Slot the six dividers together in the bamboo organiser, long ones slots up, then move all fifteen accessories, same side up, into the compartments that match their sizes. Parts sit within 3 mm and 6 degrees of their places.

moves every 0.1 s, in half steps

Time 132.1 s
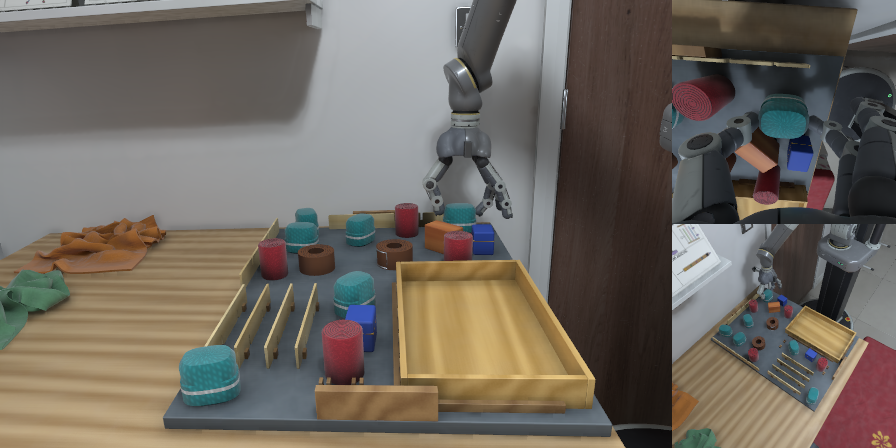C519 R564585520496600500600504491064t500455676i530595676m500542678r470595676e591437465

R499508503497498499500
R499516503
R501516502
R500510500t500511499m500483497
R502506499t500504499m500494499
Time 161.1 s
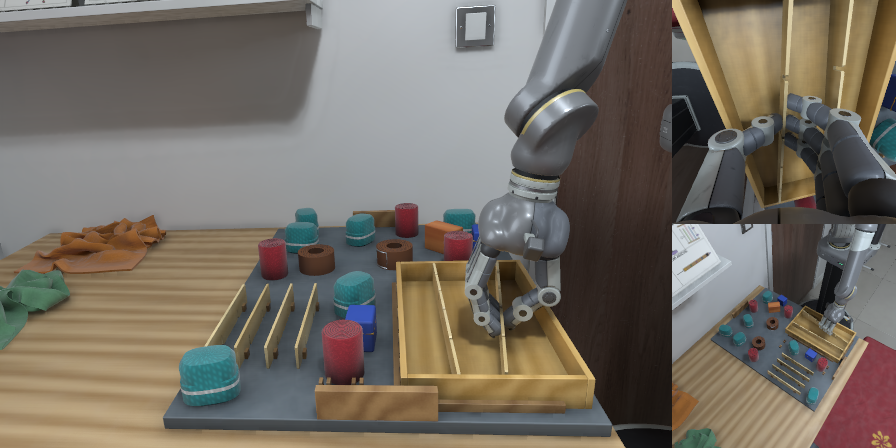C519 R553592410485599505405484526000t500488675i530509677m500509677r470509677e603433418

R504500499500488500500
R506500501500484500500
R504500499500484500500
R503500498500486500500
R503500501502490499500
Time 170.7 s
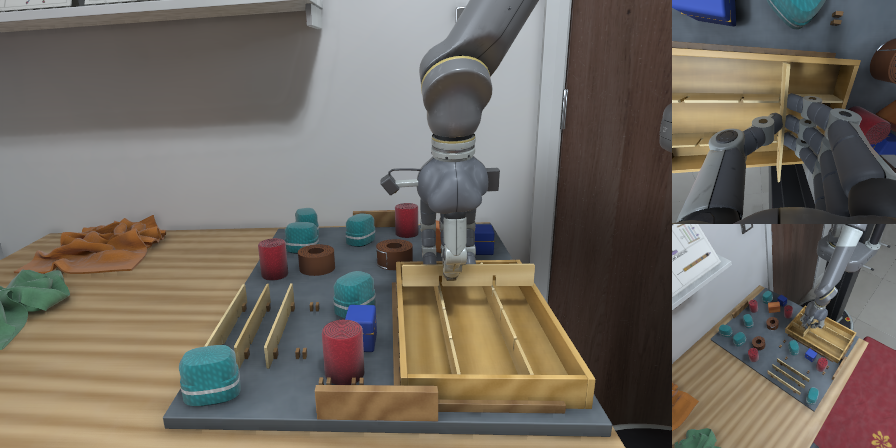C519 R540581433502599513509487599000t500488675i530509677m500509678r470508678e599434423

R500500500501498497500
R498504501500496493500
R498510501
R497512499
R499508498
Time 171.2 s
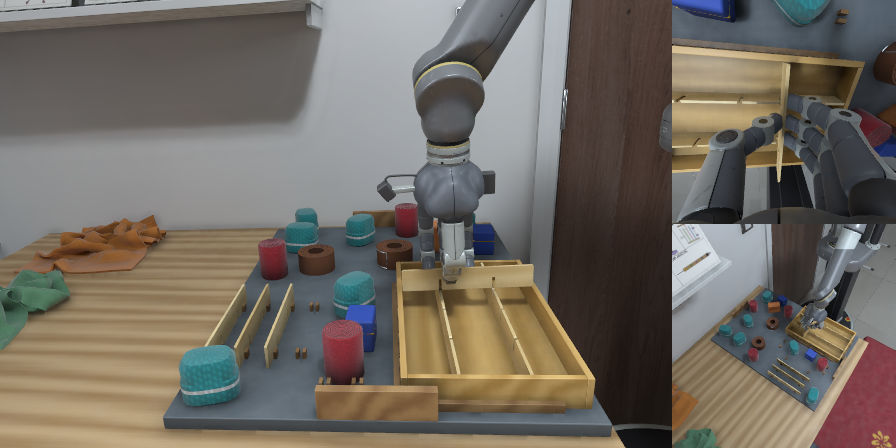C519 R540583433505599513507487599000t500488675i530509677m500509678r470508678e597436423

R497504499
R498504501499500503500
R501506502501500504500
R503510501501500504500i500486493
R502516499501500504500
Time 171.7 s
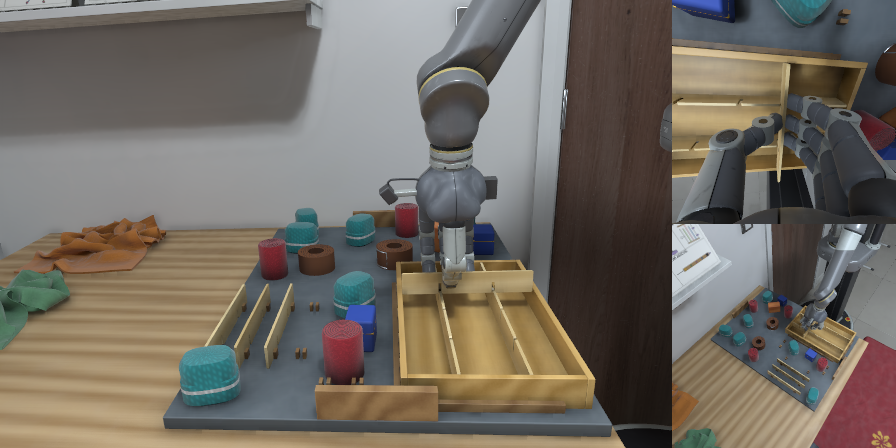C519 R540584433503599513507487599000t500488675i530509677m500509678r470508678e597437422

R502520499
R501524502
R501524502
R500520500
R500512500
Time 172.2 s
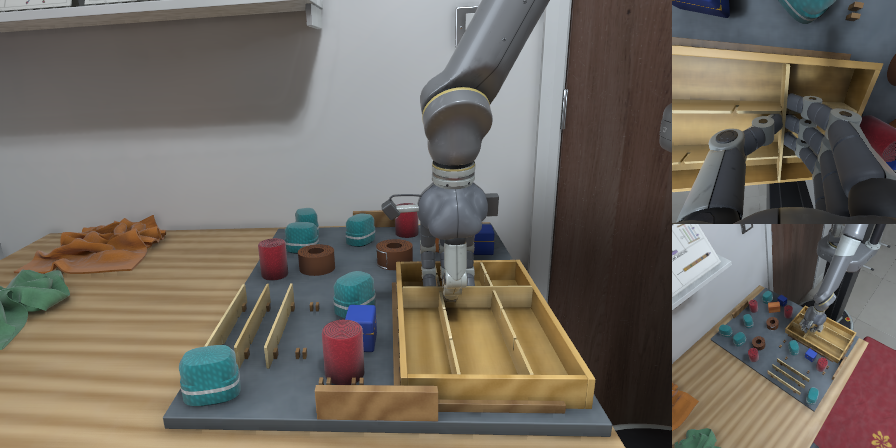C519 R540591433501599513507487599000t500488675i530509677m500509678r470508678e594440421

R500508500
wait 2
Rt500521490i500489496m500490495r500488495
Rt500507497i500496499m500496499r500496499
Rt500499500i500501500m500501500r500501500
Rt500498500i500502500m500502500r500502500
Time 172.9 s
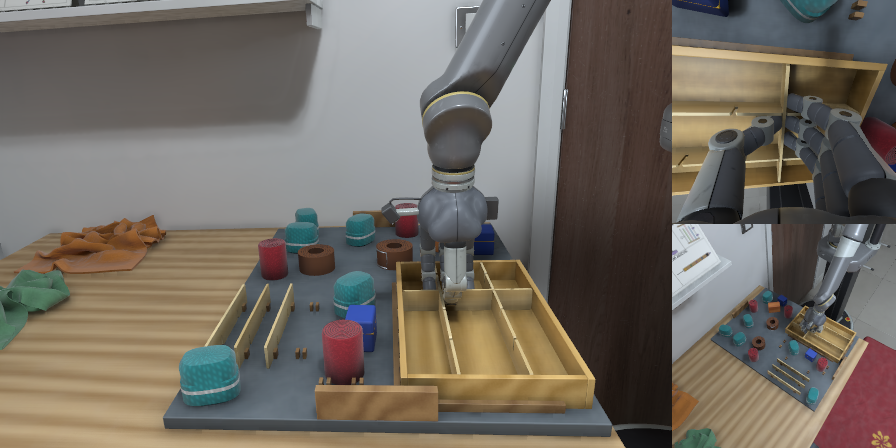C519 R540592433501599513507487599000t500486675i530510678m500510678r470509678e593441421

Rt500497500i500503500m500503500r500503500
Rt500496500i500504500m500504500r500504500
Rt500493500i500506500m500507500r500509500
Rt500495500r500507500
Rt500497500i500504500
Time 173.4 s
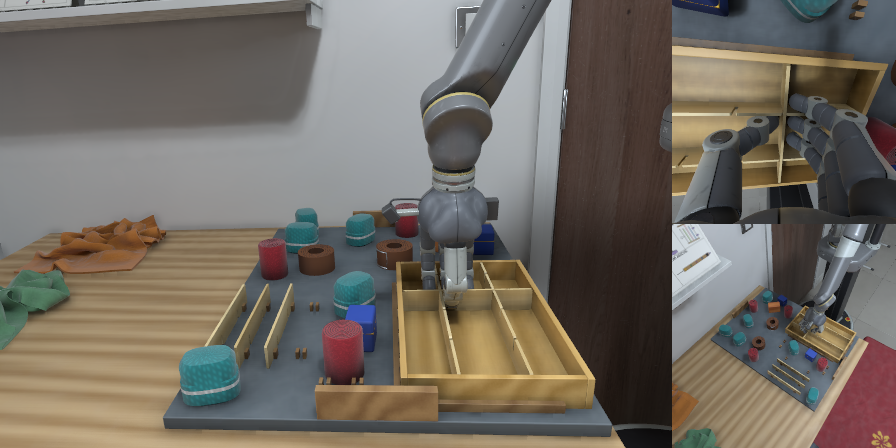C519 R540592433501599513507487599013t500480676i530516678m500516678r470517678e593441421

hold
R500496500m500501500
R500482500
R497464499500498500500r500499499
R481444496498490501500t500501500i500499500m500499500
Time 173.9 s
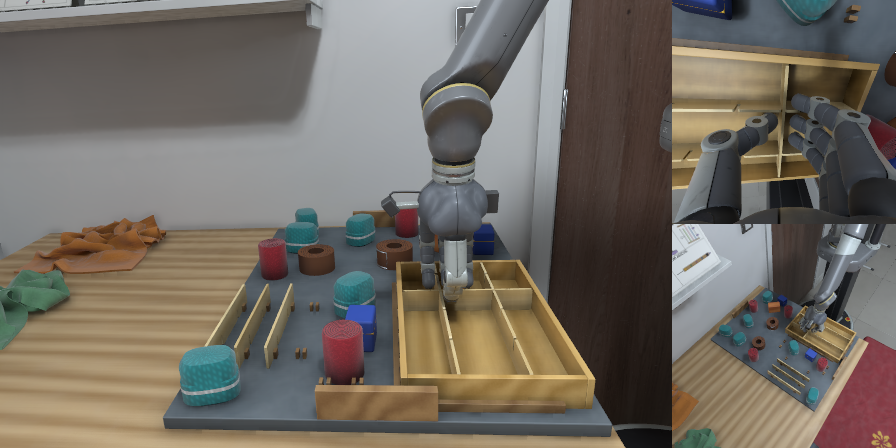C519 R539588433501599513506487599016t500479676i530518678m500518678r470518678e595438421

R458432492498480501500r500499500
R431442484497462499500
R409462480497444499500
R400480479497434499500
R402492478498430501500
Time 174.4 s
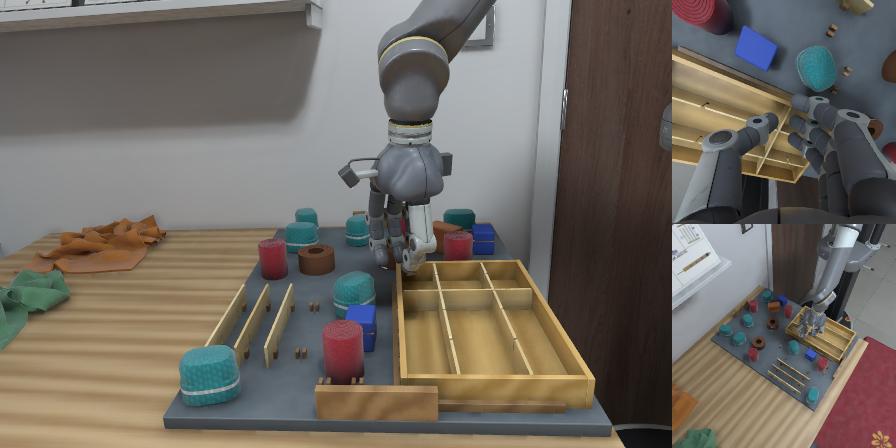C519 R519575428496599510465489593014t500480676i530517678m500517678r470517678e593438428

R406498480499428503500
R406500480498426504500
R404500481499426506500
R403502479502426506500
R402510478502430506500
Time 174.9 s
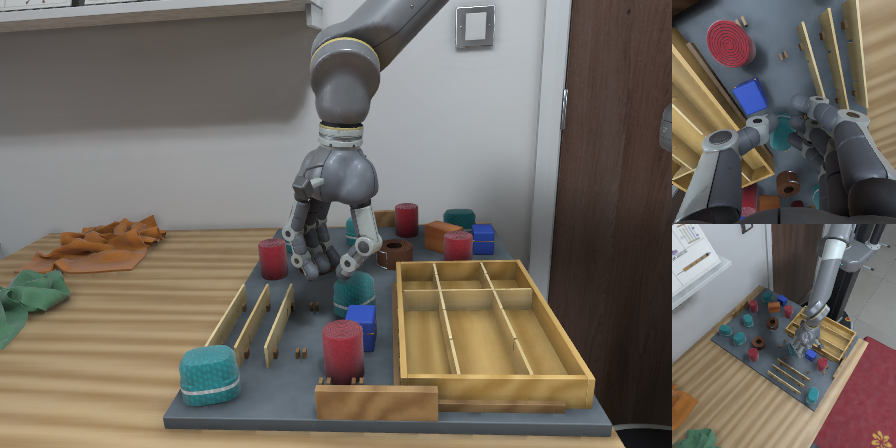C519 R492574423488599505413487547014t500480676i530517678m500517678r470517678e581450435

R402520478503436508500
R418538484503452508500
R440550488502470506500
R469546490499484503500
R488534496499494503500
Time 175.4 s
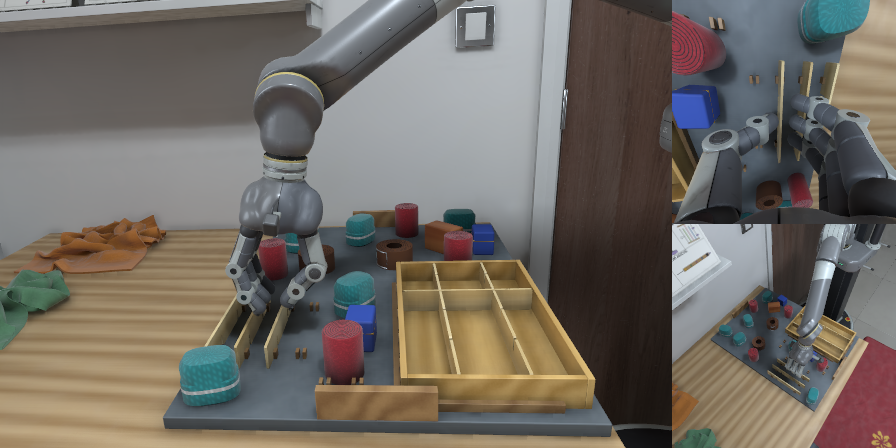C519 R473584419484599501402484509014t500480676i530517678m500517678r470517678e570471438

R499516498
R501504497
hold
hold
R501508502
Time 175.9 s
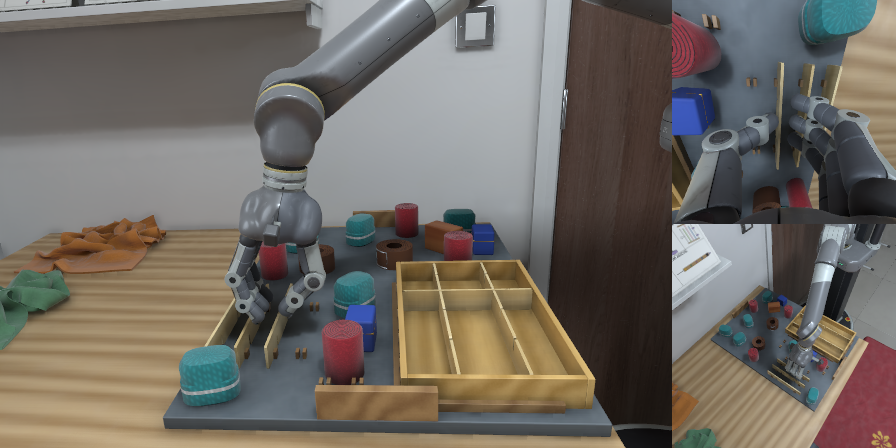C519 R472586418483598501402483509014t500480676i530517678m500517678r470517678e570472437

R501518502500502500500
R501526502
R500528500
R500522500
R502514499t500503500i500497500m500496500r500496500
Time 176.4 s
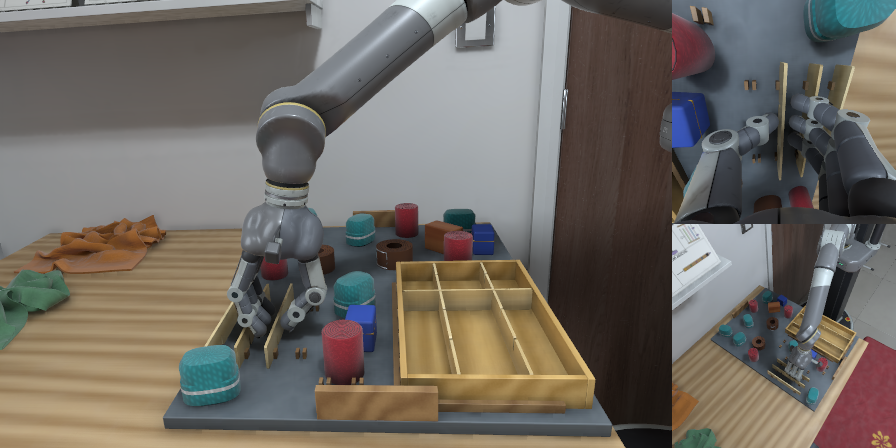C519 R473592418483599501402483510014t500480676i530517678m500517678r470517678e568476437

Rt500504500i500496500m500495500r500495500
Rt500504500r500495500
Rt500504500i500496500m500495500r500494500
Rt500504500i500496500m500495500r500495500
Rt500504500i500496500m500495500r500495500
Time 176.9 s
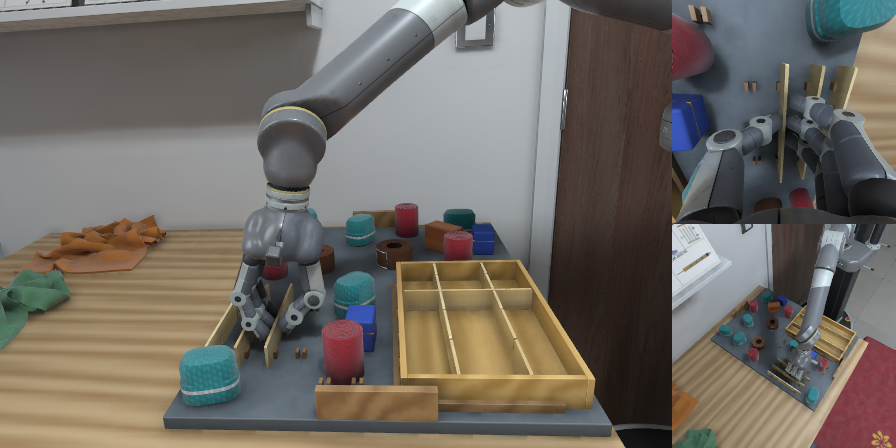C519 R473593418483598501402483510003t500485676i530512678m500511678r470511679e568476437

Rt500499500i500496500m500496500r500499499
Ri500496500m500500499
Rt500510495i500496498m500495497r500493497
Rt500522490i500492496m500490495r500488496
Rt500530484i500488494m500485494r500484493
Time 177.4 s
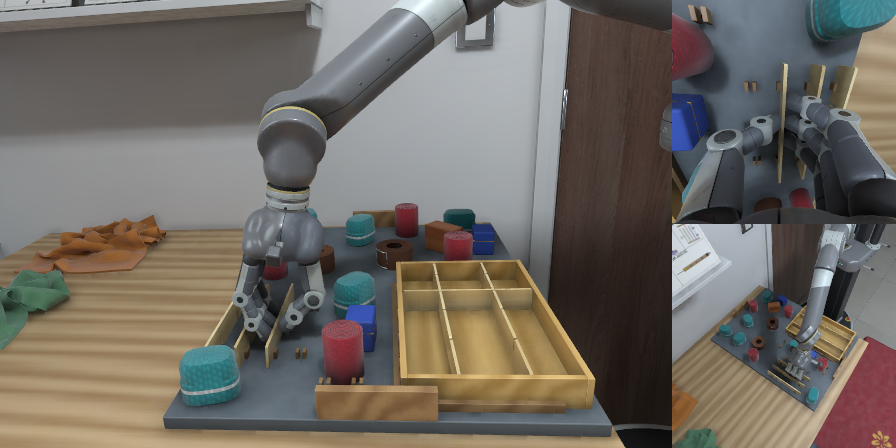C519 R473593418483598501402483510000t500486675i530509677m500509677r470508678e568476437

Rt500528485
Rr500484493
Rt500526486
hold
R500498500
R500482500
R501462502
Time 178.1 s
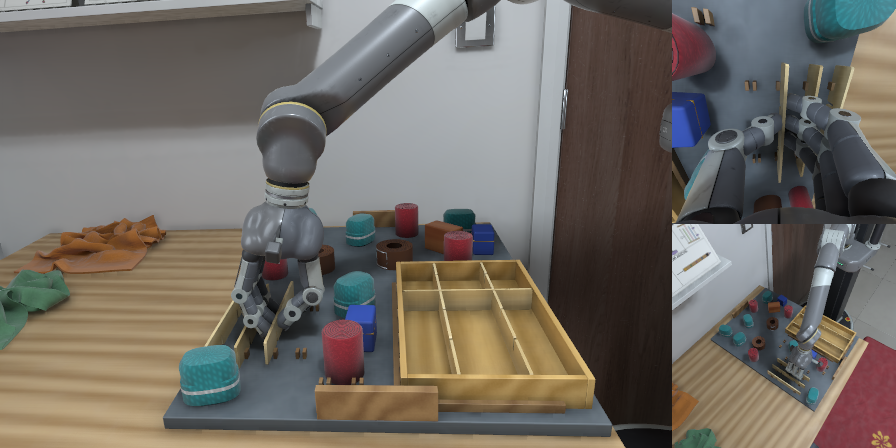C519 R473590418483598501402483509000t500487675i530509677m500508678r470508678e569475437

R508438504500504500500
R518422509500508500500
R544424518500522500500
R569440530500536500500
R585462536501550497500
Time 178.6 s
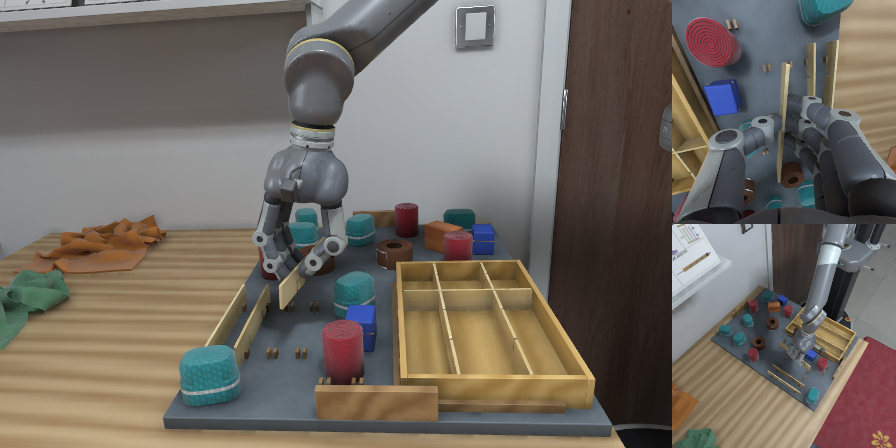C519 R485572423482598505406482530000t500487675i530509677m500508678r470508678e578455437

R592482541501562497500
R592494541501566497500
R592498541499568496500
R589500541499570496500
R588500539501570497500
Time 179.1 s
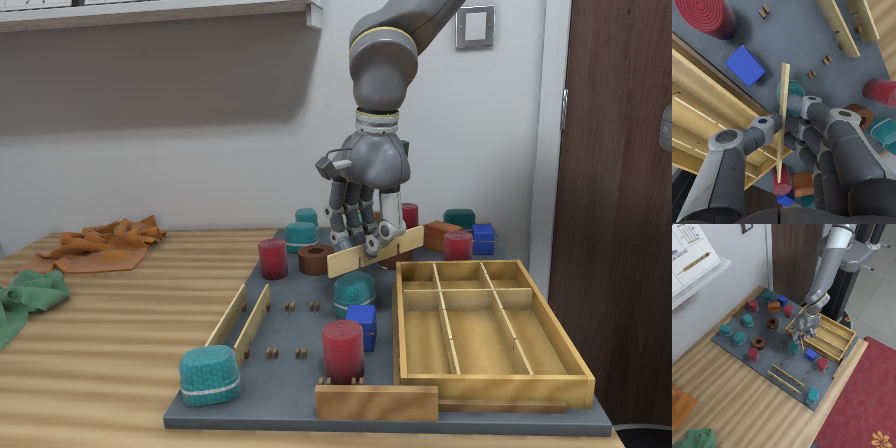C519 R510571435490599513444484581000t500487675i530509677m500508678r470508678e591439432

R589500538501568497500e535468488
R591502540499568498500
R593508543499564498500
R592516541501558497500
R576530533501544497500
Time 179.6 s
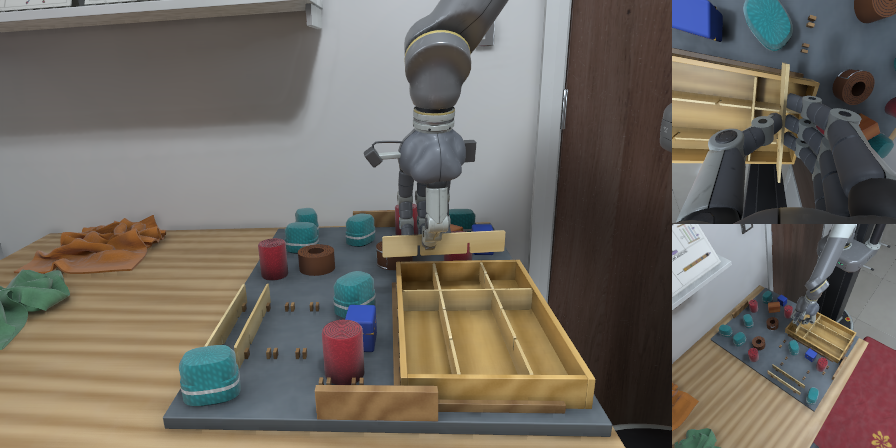C519 R533572445498599515495485599000t500487675i530509677m500508678r470508678e600430430

R557544526501530497500
R530542516502516499500
R511530505
R504516499
hold
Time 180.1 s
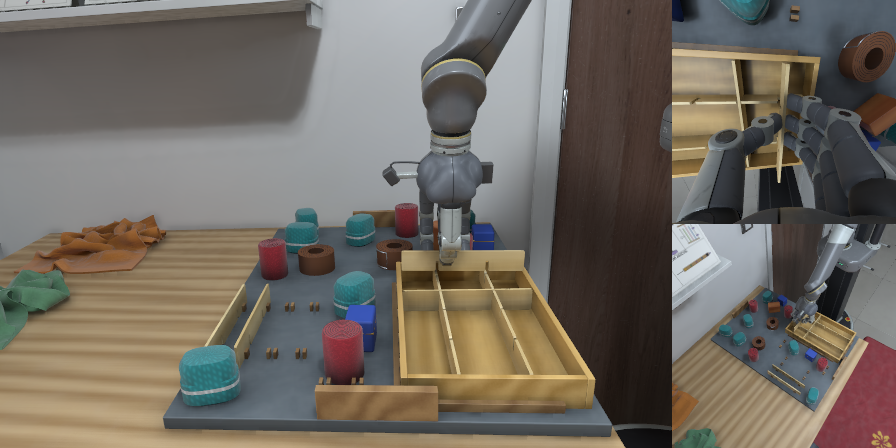C519 R541582448501599516509484598000t500487675i530509677m500508678r470508678e598433428

Ri500487494r500484492
hold
R500500500499500498500
R498500501497498495500
R497500502496496491500
R497506502
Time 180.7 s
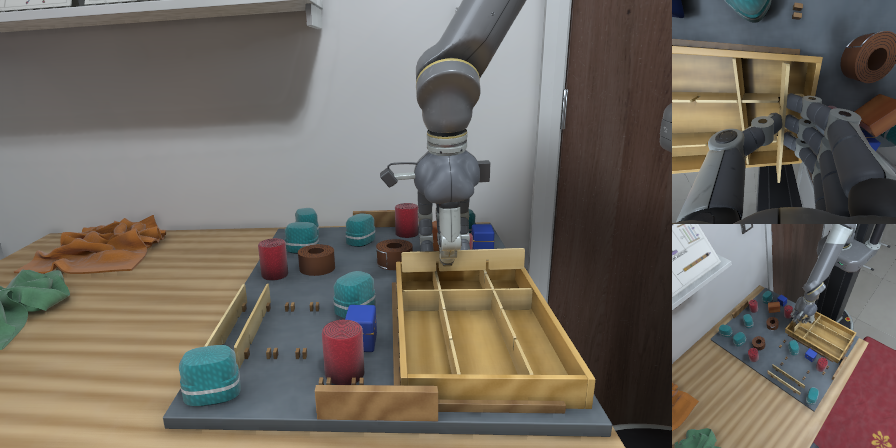C519 R541582448504599514507486599000t500487675i530509677m500508678r470508678e596434430

R500512500
R499510498
R496504501
R498504501499500503500
R501506502501500504500
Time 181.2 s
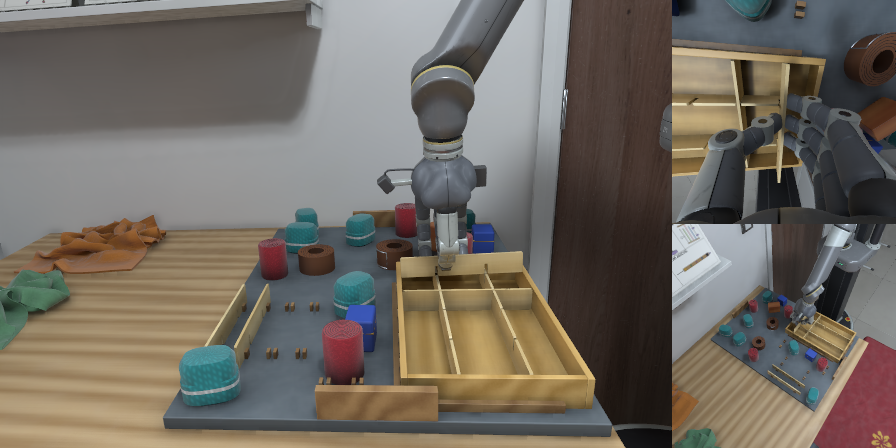C519 R541584448505599514507486599000t500487675i530509677m500508678r470508678e595435430

R503510501501500504500
R502514499501500504500
R502520499
R503524501
R501524502
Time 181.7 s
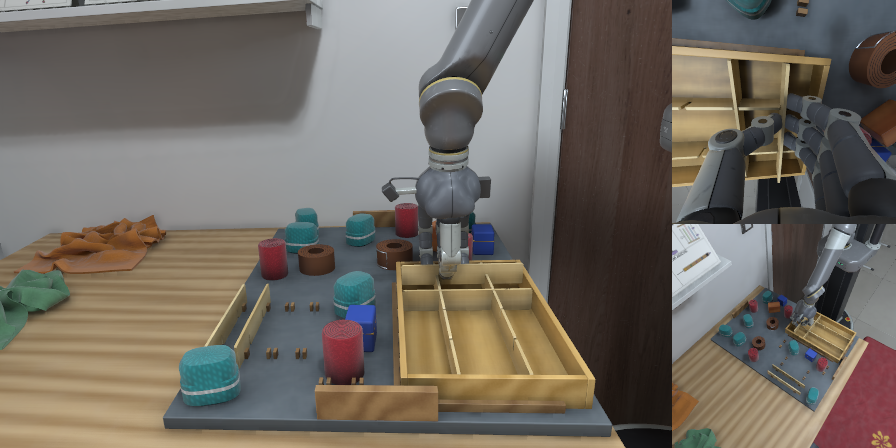C519 R541588448502599514507486599000t500487675i530509677m500508678r470508678e593437429

R500520500
R500514500
R500508500
hold
R501500502
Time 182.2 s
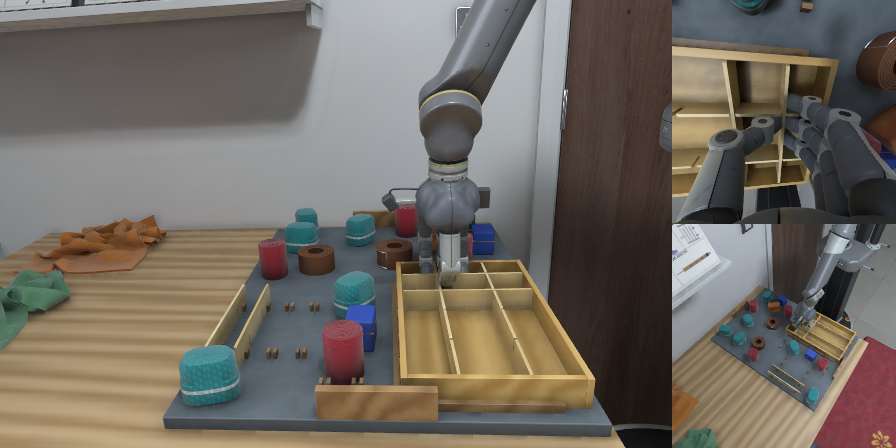C519 R541592448502599514507486599000t500487675i530509677m500508678r470508678e591439429

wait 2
Rt500520491i500490496m500490496r500487494
Rt500507497i500497498m500496498r500496498
Rt500499500i500501500m500501500r500501500
R500502500t500498500i500502500m500502500r500502500
Rt500497500i500503500m500503500r500503500
Rt500496500i500504500m500504500r500504500
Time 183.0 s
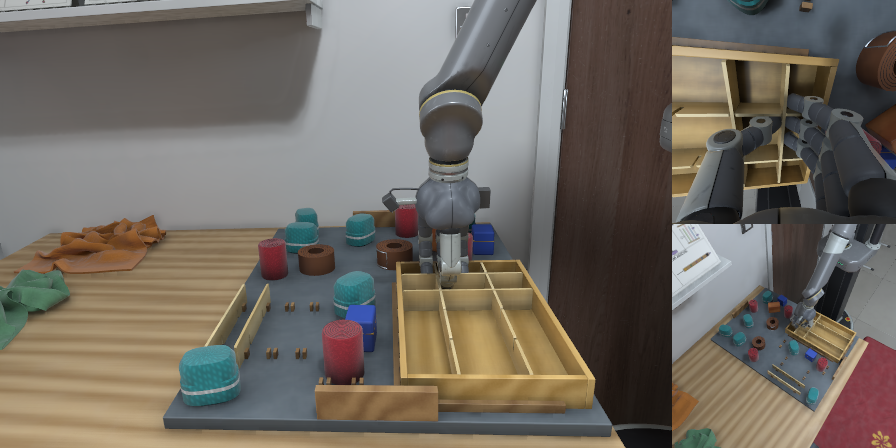C519 R541592448502599514507486599003t500485676i530511678m500511678r470510678e591439429

Rt500493500i500507500m500508500r500509500
Rt500495500r500507500
Rt500498500
Rr500502500
R500496500
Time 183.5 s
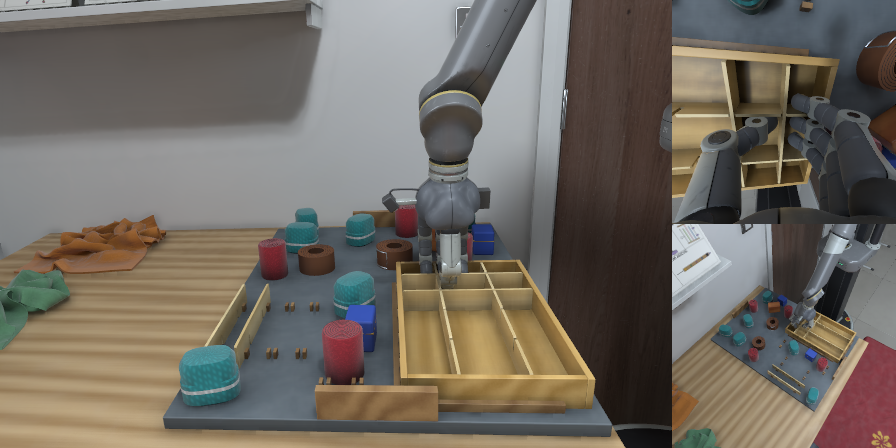C519 R541592448502599514507486599016t500479676i530518678m500518678r470518678e591440429

R500482500
R497464499498498501500i500501500
R483444493498492501500t500503499i500499500m500498500r500498500
R464434486500486500500t500499500i500501500m500501500r500501500
R434442475499472498500t500503499i500499500m500498500r500498500
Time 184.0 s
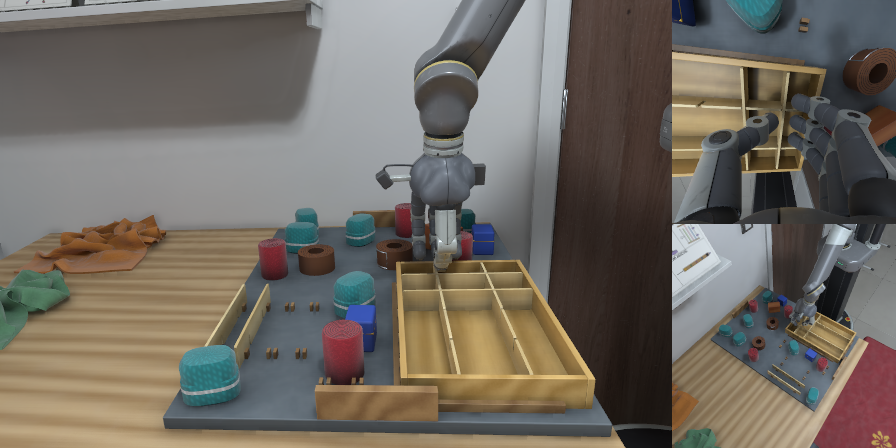C519 R537580447500599513502487599014t500481675i530518678m500518678r470518678e597433430

R411460466496456498500t500500501m500499500r500500501
R397478464496446498500m500499500r500499500
R396490462497440499500
R398498461497436502500
R401500462498434504500r500501500
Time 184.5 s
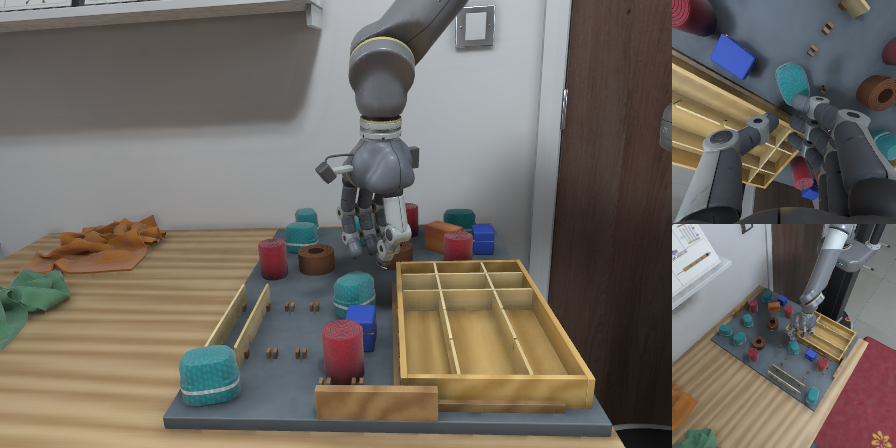C519 R513574438496599510457489590013t500481676i530518678m500517678r470517678e588441434

R402500463498432504500r500501500
R402500463501432504500
R399502463502434506500
R398502461502438506500
R405508464502446506500
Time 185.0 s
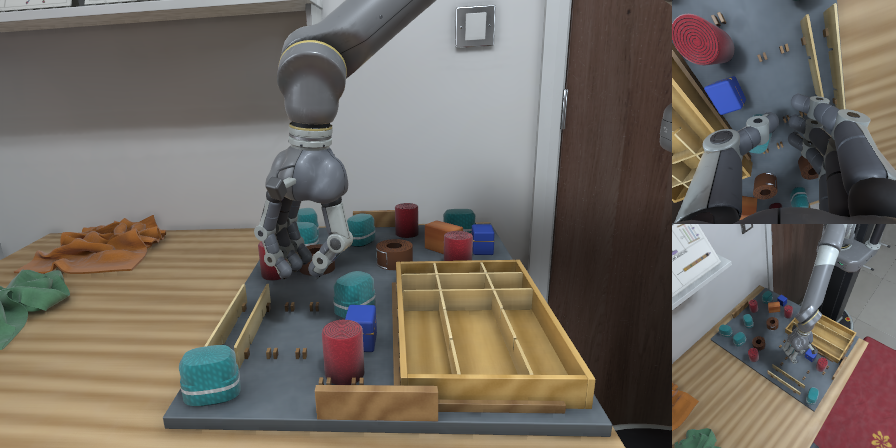C519 R482574426488599505409487540013t500480676i530518678m500517678r470518678e575459438

R411516466502452506500
R424530470501462504500
R438546477501474504500
R461548486501484504500
R483538493
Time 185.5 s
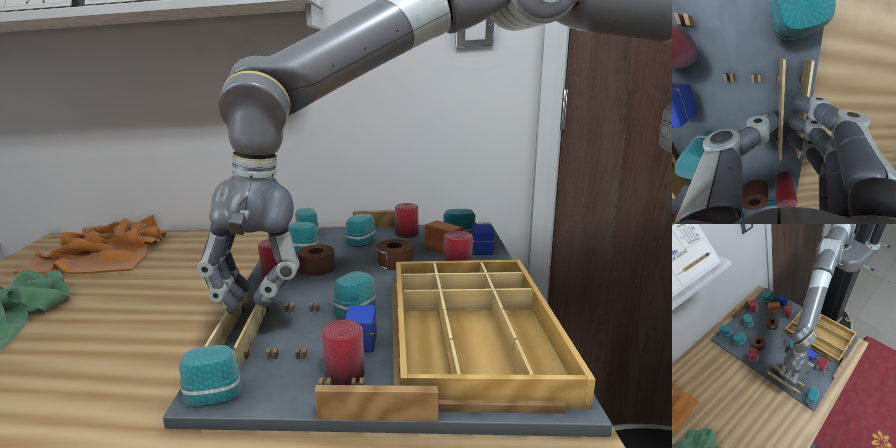C519 R463583420485599502402484509013t500481676i530518678m500517678r470518678e566485437

R495522496
hold
hold
hold
R500502500
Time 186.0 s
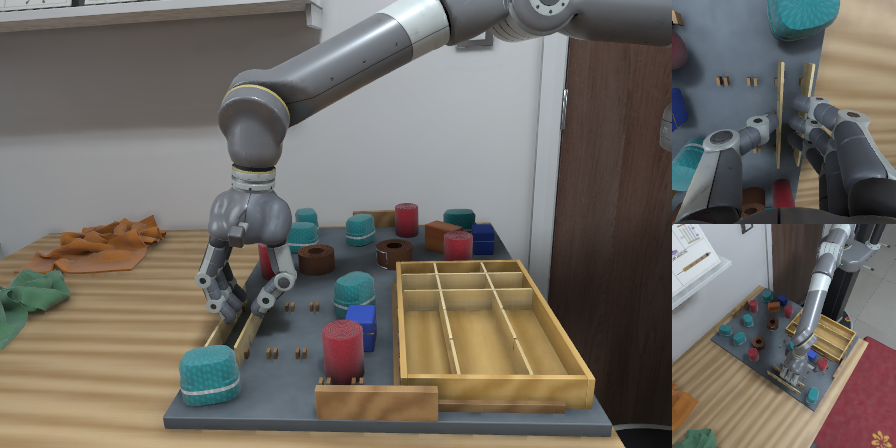C519 R462586419483599502402483509013t500481676i530518678m500517678r470518678e566488436

R500508500498500501500
R501516502
R501524502
R501530502498500501500
R500522500
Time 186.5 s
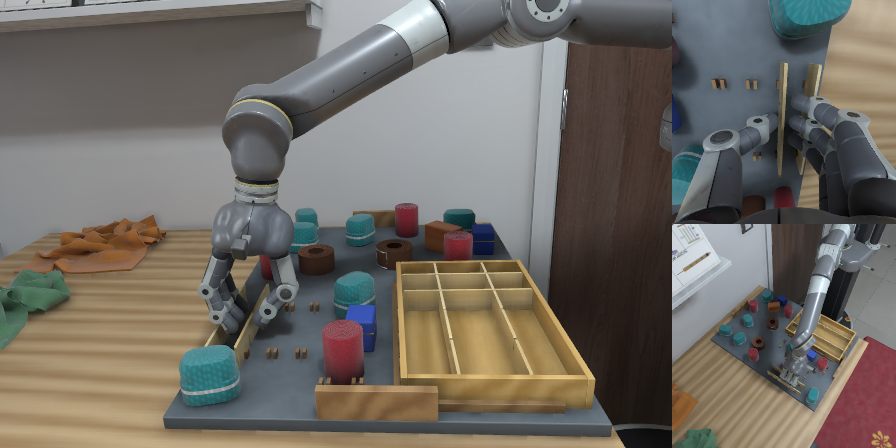C519 R462591419483599501402483509013t500481676i530518678m500517678r470518678e565490437

R501512502t500505500i500497501m500496500r500496500
R500506500t500506500i500496501m500495500r500495500
Ri500496500r500495500
Rt500506500i500494500m500495500r500495500
Rt500506500i500494500m500495500r500495500
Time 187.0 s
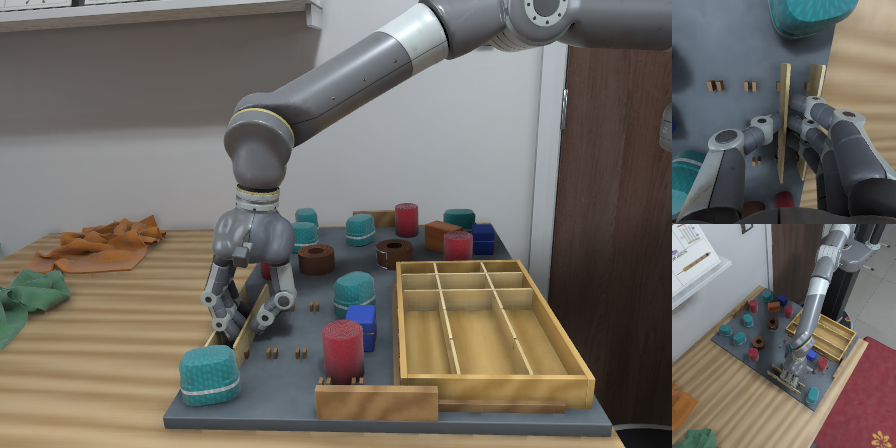C519 R462593419483598501402483509003t500486676i530513678m500512678r470513678e565491437

Rt500501500m500495500r500495500
Rt500506498i500497499m500497499r500497499
Rt500517491i500492496m500492496r500492496
Rt500527485i500488494m500488494r500488494
Rt500530483i500486493m500486493r500486493
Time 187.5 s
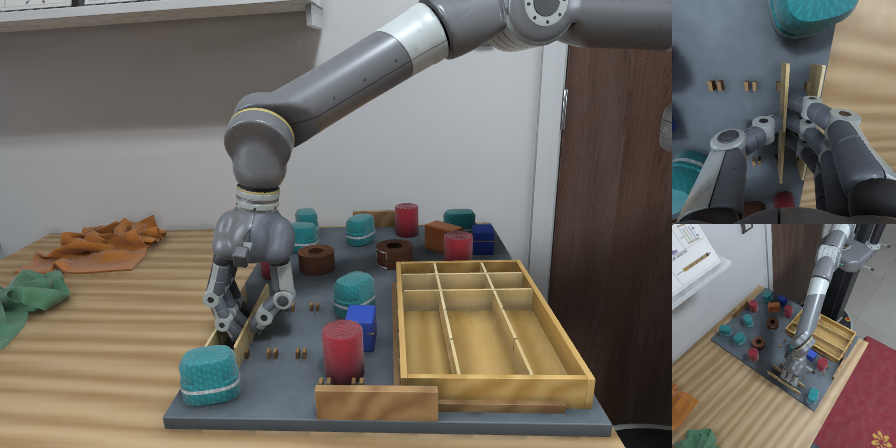C519 R462593419483598501402483509000t500488676i530510678m500510678r470510678e565491437

Ri500486493m500486493
Rr500486494
hold
Rm500486494
hold
R500496500
R500482500
R501462502
R508436502501502502500
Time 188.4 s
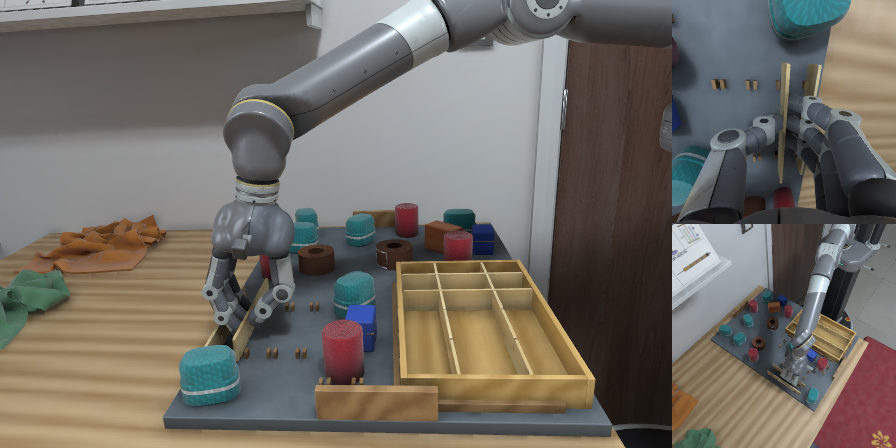C519 R462589419482598501402482509000t500489676i530510678m500510678r470510678e566488437

R519420499500508500500
R544426497500518500500
R567444498501530497500
R585462497501544497500e544402487
R599478500501558497500
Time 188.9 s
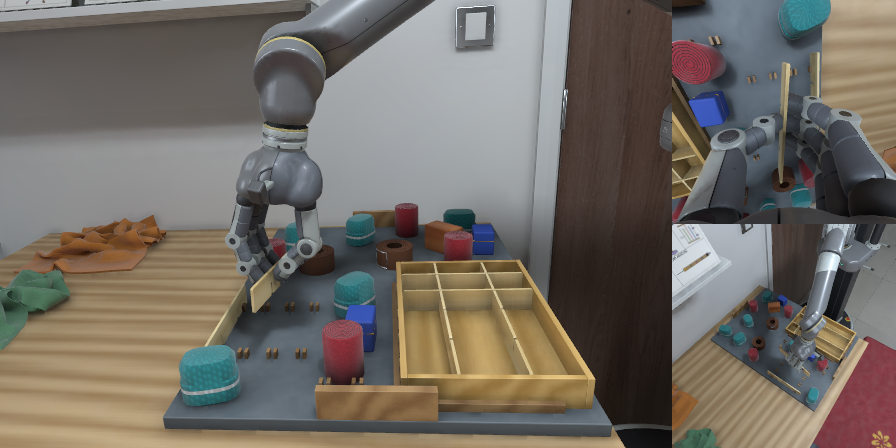C519 R474573419482598504405482527000t500489676i530510678m500510678r470510678e575460435

R605490498499564498500
R601496496499568498500
R600500497501570497500
R598502498499570496500
R600502497499570496500
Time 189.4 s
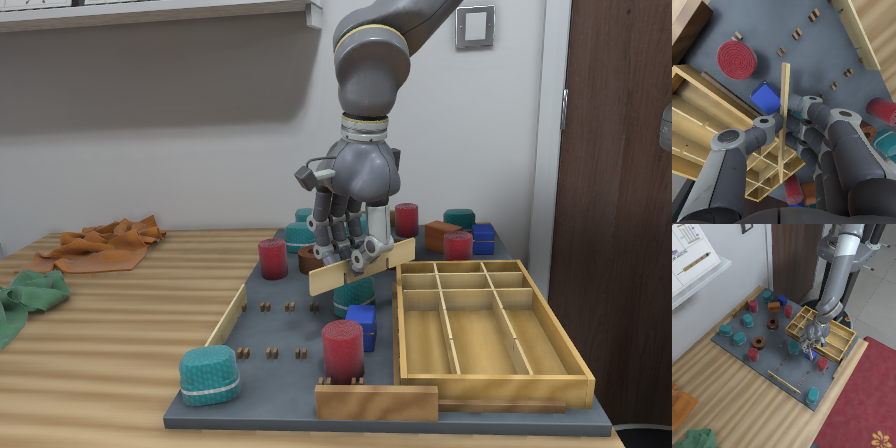C519 R505571418489599512446484582000t500489676i530510678m500510678r470510678e590442425

R600502497501568497500
R601506496499564498500
R605512498499562498500
R592526500501550497500
R569542498502534499500
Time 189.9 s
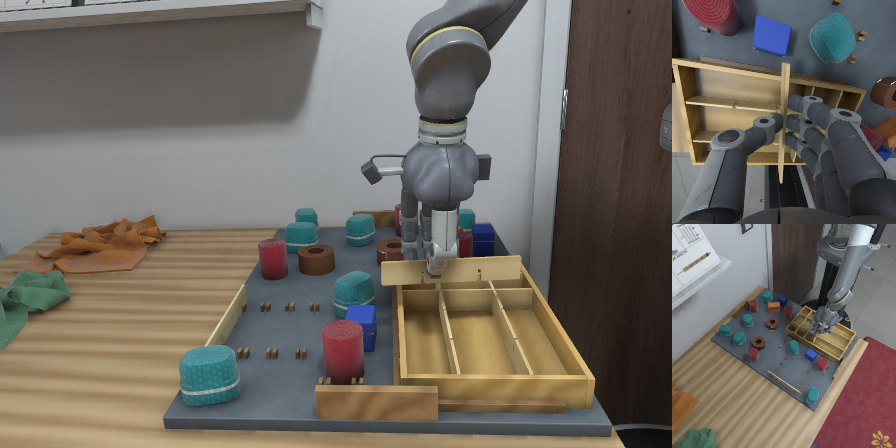C519 R531573417497599515497485599000t500489676i530510678m500510678r470510678e602434417

R540544499502518499500
R519534499501506497500
R506520501
R500508500
R500500500500500500500
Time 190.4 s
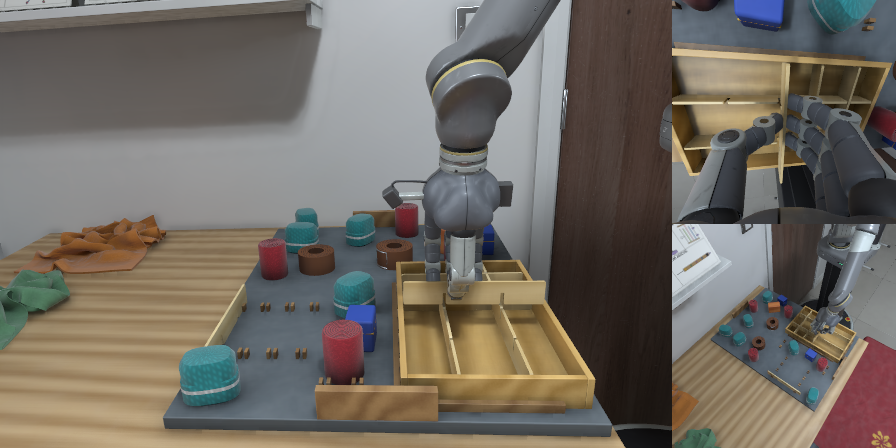C519 R538581417500599516509484598000t500489676i530510678m500510678r470510678e601437414

hold
R500500500
hold
R500500500499500498500
R500500500498500494500
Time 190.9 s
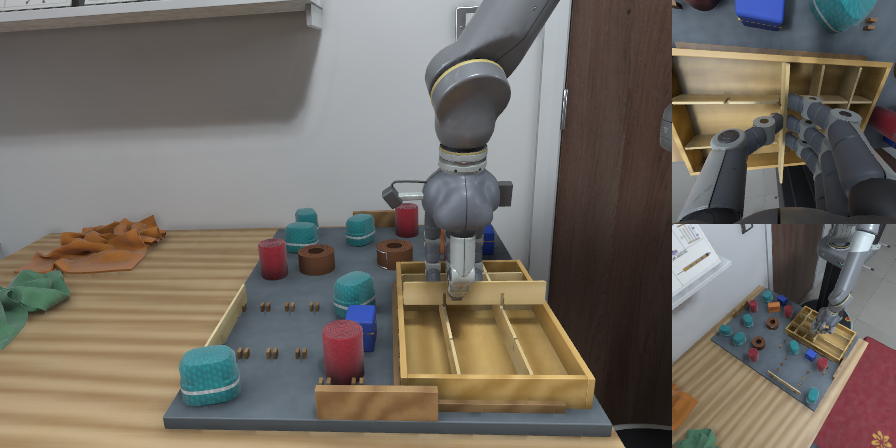C519 R539581417501599515509485598000t500489676i530510678m500510678r470510678e601437414

R499504498497502492500
R497510499498502494500
R498512501
R498508501
R497504499
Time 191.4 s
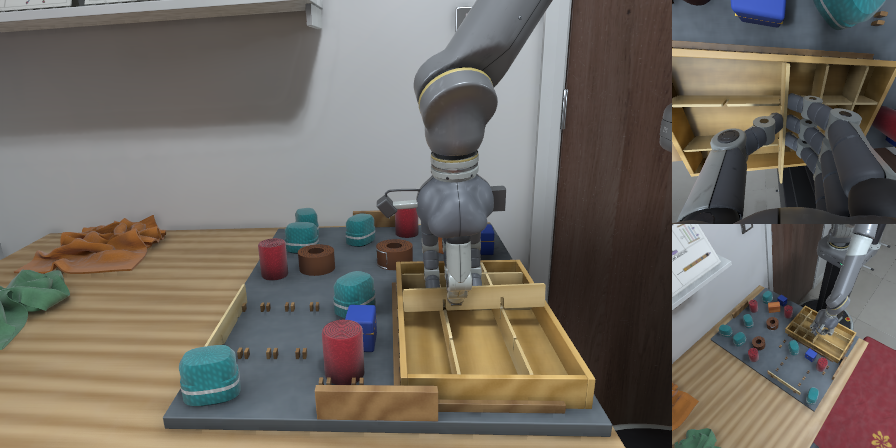C519 R538584417505599514509485598000t500489676i530510678m500510678r470510678e597439415

R499504498501500504500
R502506499500500507500
R503510501500500507500
R501516502
R500522500
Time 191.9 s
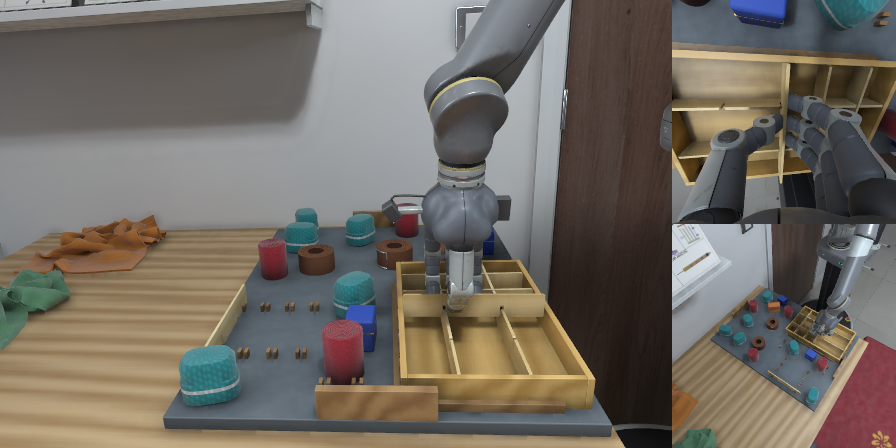C519 R538587417501599515510485598000t500489676i530510678m500510678r470510678e598440414

R502524499
R501524502
R500520500t500528484i500486494r500485493
R500512500
R501506502
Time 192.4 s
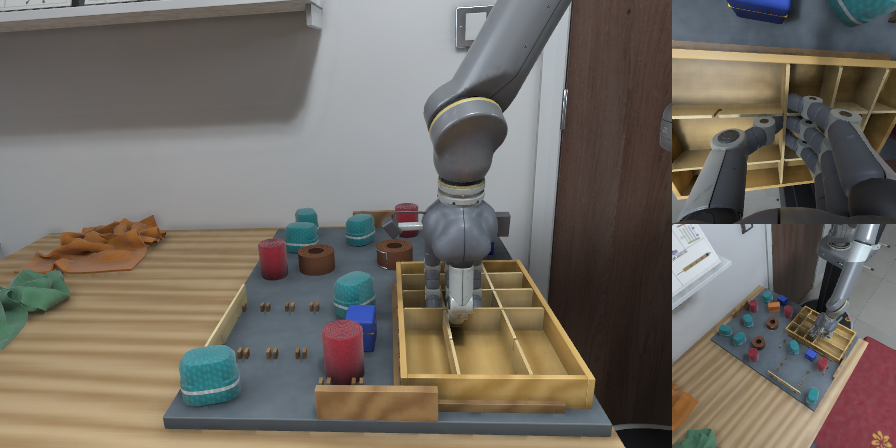C519 R538592417501599515510485598000t500489676i530510678m500510678r470510678e595443412

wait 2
Rt500519491i500491497m500490496r500490496
Rt500505498i500498499m500498499r500498499
Rt500499500i500501500m500501500r500501500
R500502500t500498500i500502500m500502500r500502500
Rt500497500i500503500m500503500r500503500
Rt500495500i500505500m500505500r500505500
Rt500492500i500507500m500507500r500507500
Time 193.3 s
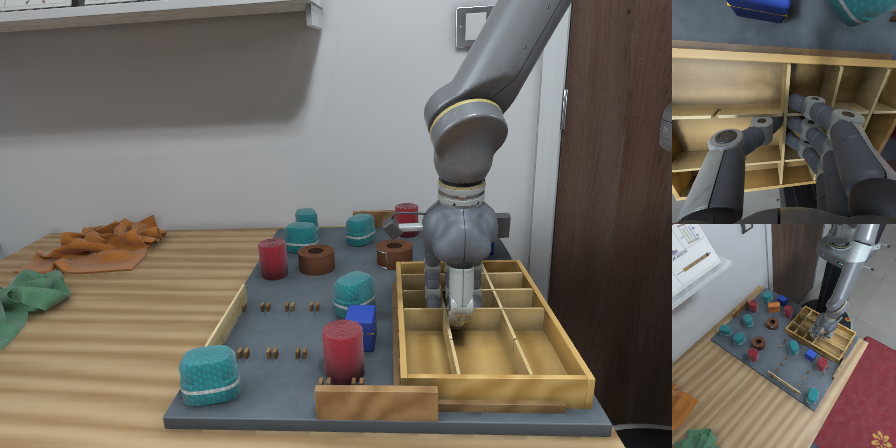C519 R538592417501599515510485598005t500485676i530514678m500514678r470513678e595443412

Rt500494500i500505500m500505500r500505500
hold
hold
R500494500
R500478500
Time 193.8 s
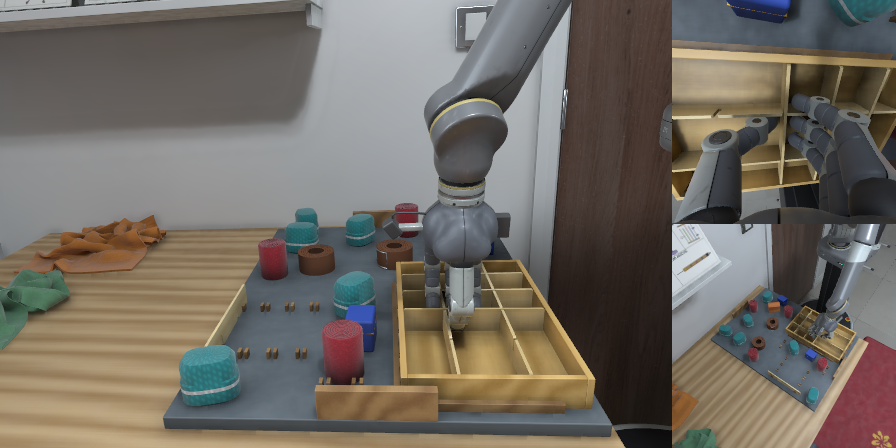C519 R538592417501599515510485598016t500479676i530518678m500518678r470518678e595443412

R496458501500498500500t500501500i500499500m500499500r500499500
R480438499500492500500
R457430501499482503500
R425442503499468503500
R399460504498454501500
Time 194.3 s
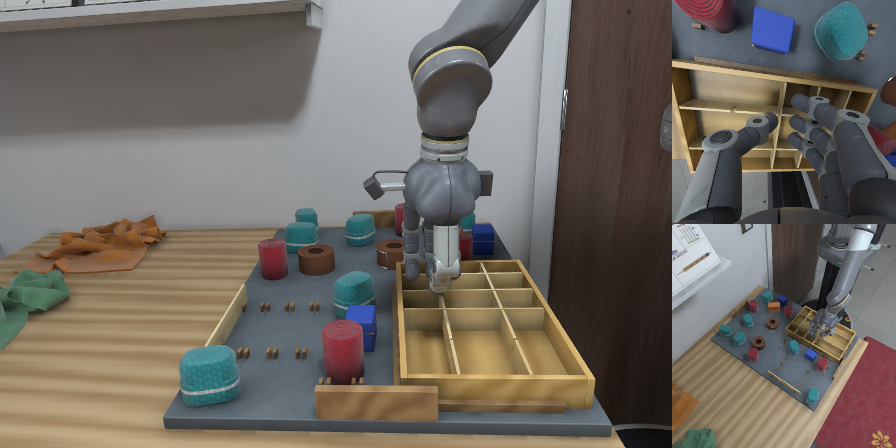C519 R529576417496599514495486599014t500480676i530518678m500518678r470517678e599437417

R389480504499444503500
R387492505499438506500
R390498503500434507500
R389500504502432511500
R391502504504432509500
